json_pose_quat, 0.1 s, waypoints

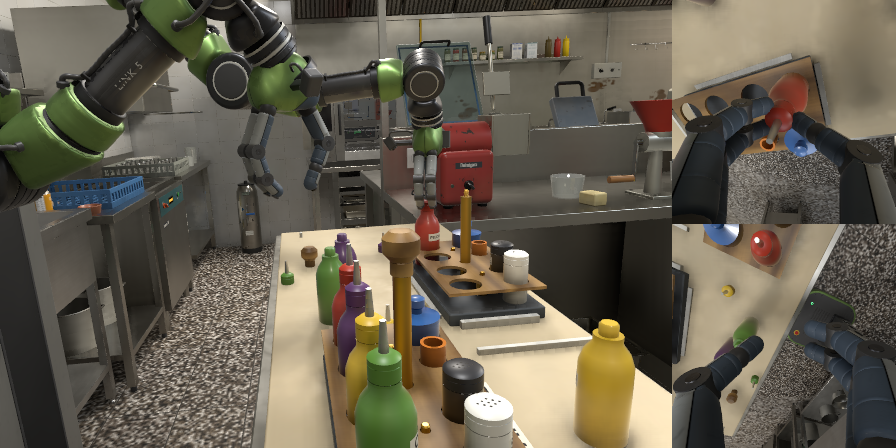R 419 -219 1156, 0 0 -100, -88 -48 0, 38, tips 0 -28 145, 12 27 147, -12 26 146. L 682 75 1060, -7 -18 -98, 40 90 -19, 15, tips 0 14 143, 12 -18 147, -12 -17 146. Base. Camera 415 -814 1238, 9 97 -23, 99 -11 -5
{"right": {"position": [0.419, -0.219, 1.156], "rotation": [0.000, -0.860, 0.510, 0.000], "gripper": 0.038, "thumb": [0.000, -0.028, 0.145], "index": [0.012, 0.027, 0.147], "middle": [-0.012, 0.026, 0.146]}, "left": {"position": [0.682, 0.075, 1.060], "rotation": [0.014, -0.206, -0.974, 0.095], "gripper": 0.015, "thumb": [0.000, 0.014, 0.143], "index": [0.012, -0.018, 0.147], "middle": [-0.012, -0.017, 0.146]}, "base": [0.000, 0.000, 0.000]}

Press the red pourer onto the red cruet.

{"right": {"position": [0.419, -0.218, 1.156], "gripper": 0.037, "middle": [-0.012, 0.027, 0.146]}, "left": {"position": [0.682, 0.074, 1.060], "rotation": [0.012, -0.206, -0.974, 0.091], "gripper": 0.017, "thumb": [0.000, 0.016, 0.143], "index": [0.012, -0.020, 0.147], "middle": [-0.012, -0.019, 0.146]}}
